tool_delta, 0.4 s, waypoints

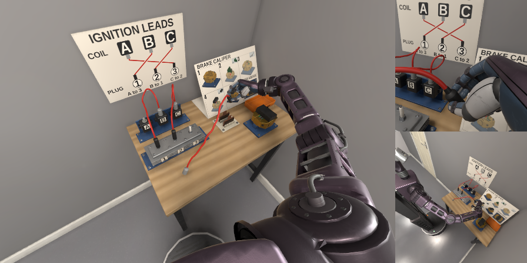R 141 432 534, -68 72 -14, -50 -33 80, 12, tips 12 25 104, 20 51 105, 5 50 105, -9 36 47, -18 35 43. Base. Head -23 51. Camera 675, 0 78 62, 100 0 0

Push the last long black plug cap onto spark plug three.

R553521594502526522488t501513496i499493497m500494497r500499500l500500500 B500500500 E500499
